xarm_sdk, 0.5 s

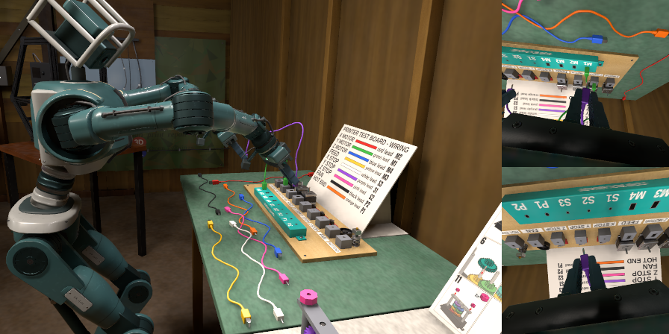R 635 -178 137, 63 -3 -78, -9 99 -11, 13. L 529 31 168, 63 0 -78, 11 99 9, 13. Base. Camera 209 -1224 467, 26 93 -25, 97 -26 3
right.set_servo_cartesian([634.8, -177.6, 137.1, -172.2, 38.3, -169.8])
right.set_gripper_position(100)
left.set_servo_cartesian([529.0, 30.6, 168.3, 173.6, 38.3, 169.9])
left.set_gripper_position(101)
base.move(0.0, 0.0, 0.0)

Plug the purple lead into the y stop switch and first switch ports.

right.set_servo_cartesian([688.8, -194.1, 94.9, -178.3, 44.8, -179.1])
right.set_gripper_position(0)
left.set_servo_cartesian([543.5, 10.7, 169.0, 180.0, 44.5, 179.2])
left.set_gripper_position(3)
base.move(0.0, -0.1, 0.0)
